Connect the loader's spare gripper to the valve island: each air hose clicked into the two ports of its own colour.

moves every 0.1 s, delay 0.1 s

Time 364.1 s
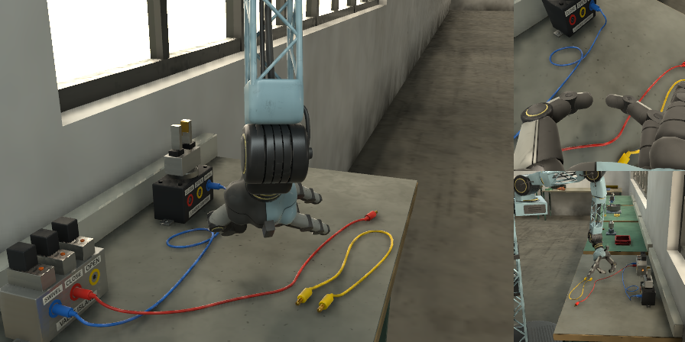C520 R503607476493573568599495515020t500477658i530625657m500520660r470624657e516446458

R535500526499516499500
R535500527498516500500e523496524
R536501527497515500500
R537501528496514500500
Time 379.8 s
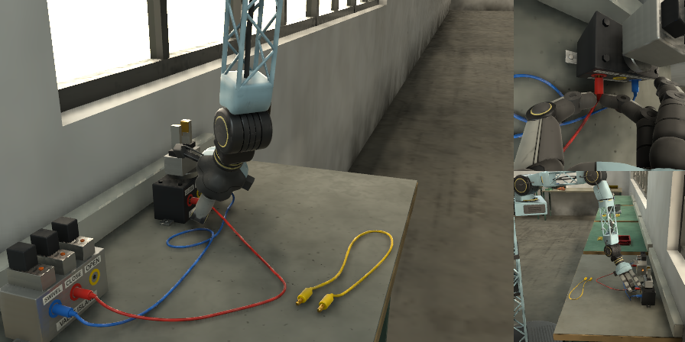C520 R476617525471576558534452581005t500483659i530600674m500511659r470599674e513453457

R480499505t500508496m500489495
R481498504i500498501r500498501
R482498504
R486498502m500489497r500499501
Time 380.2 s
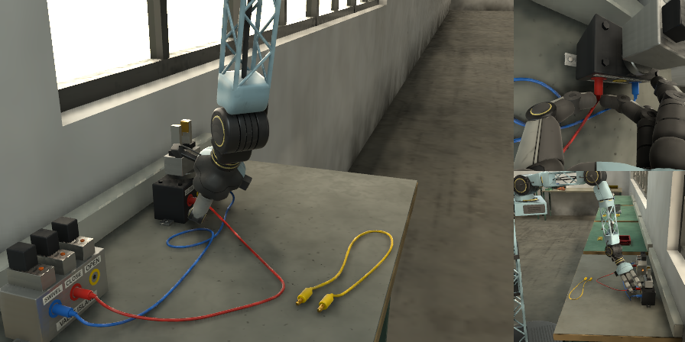C520 R475617525471576558534452581005t500483659i530596676m500511658r470596676e512454457

R491498500
R495498499
R498498498
R500499498
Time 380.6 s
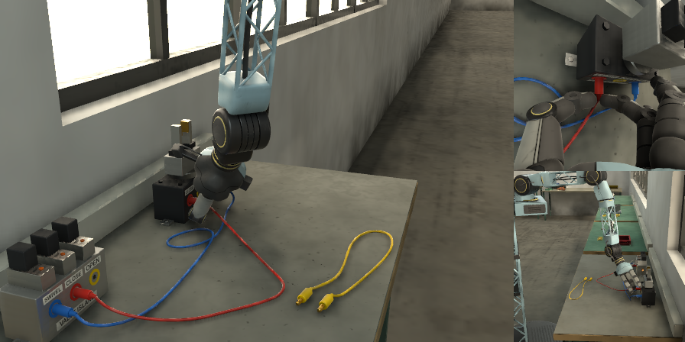C520 R475617525470576558534452580004t500483659i530595676m500511660r470595676e513454457

R500499498
hold
R500500499
hold
Rt500506496i500499501m500490495r500499500
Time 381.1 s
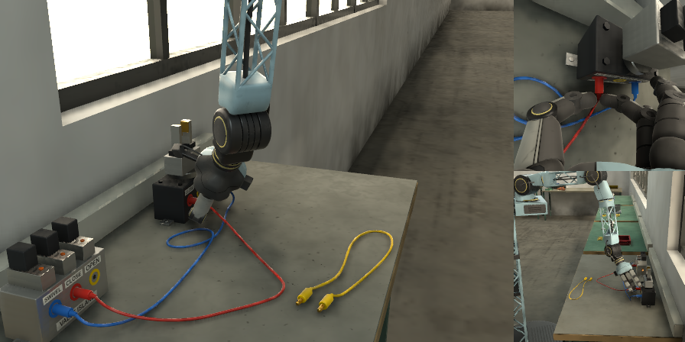C520 R475617525470575558534451580004t500484659i530595676m500511661r470595676e513453458

Rt500505496i500499500m500491495
R500500499t500503497i500507497m500496497r500508496
R498500499t500498498i500519489m500504498r500517491
R499499498t500494499i500520488m500509499r500527483
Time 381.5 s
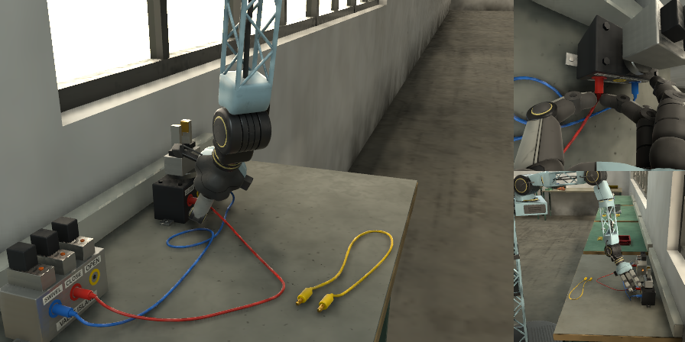C520 R475617525470576558534451581004t500483659i530599674m500511660r470599675e513453457

R501497498i500516489m500510500r500522484
R502492495500499500500i500513490
R502486492499497500500i500509493m500503501r500506495
R504482488498493501500i500506495
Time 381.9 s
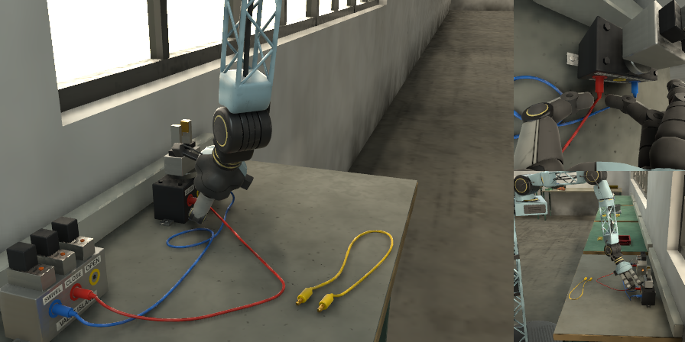C520 R475615523469576558533452581019t500478658i530620661m500520660r470623658e514450458

R508482485497489503500i500503497
R512487483497485504500
R516492482496483506500
R520496478496482507500i500501500
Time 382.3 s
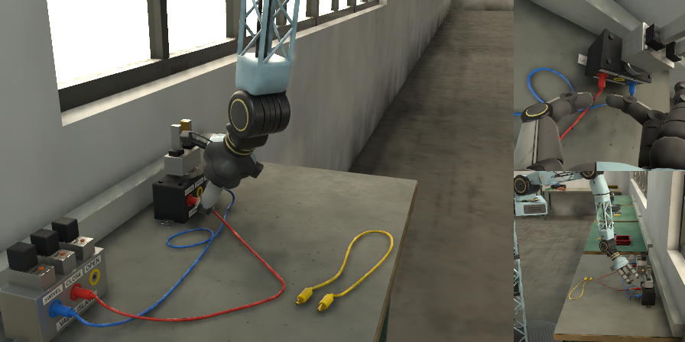C520 R478609516458576549521455587021t500477658i530624657m500521660r470625657e527442469

R523498477496482508500
R525500475496482508500
R526501474495482507500
R526501474494482506500
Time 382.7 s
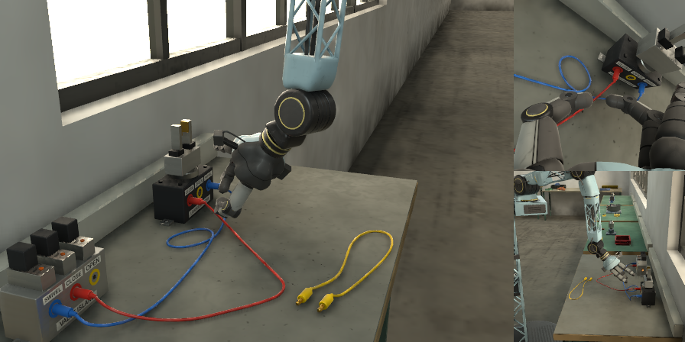C520 R487608506440573533503461592021t500477658i530625657m500521660r470625657e546443484

R527501474493482504500
R527502474493482502500
R526502474494482500500
R525501473494482498500
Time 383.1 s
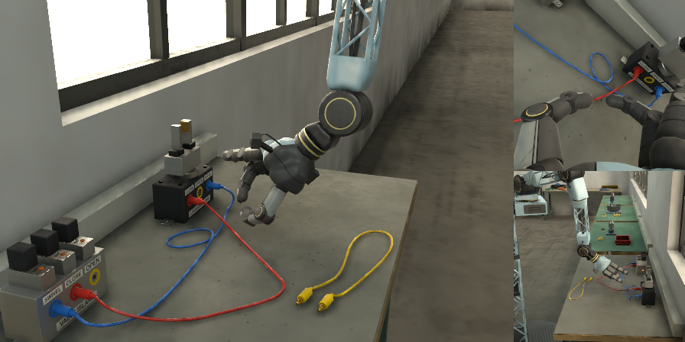C520 R496608496432572514484467593021t500477658i530625657m500521660r470625657e560443492

R525501473494482497500
R526501473495482496500e522497507
R526502473495482495500e513494503
R525502471496483493500e503492499
